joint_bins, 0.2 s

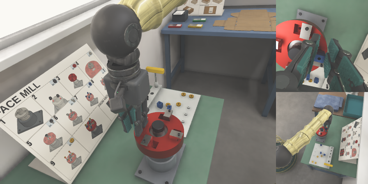R joints 114 7 67 78 -62 -77 -15, 794 155 191, 0 0 -100, 98 -20 1, 19. Torso joints 568. Base. Camera 658 434 522, 30 -73 -61, -95 -28 -14

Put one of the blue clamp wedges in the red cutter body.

128 129 127 130 128 129 128 0 128 128 128 128
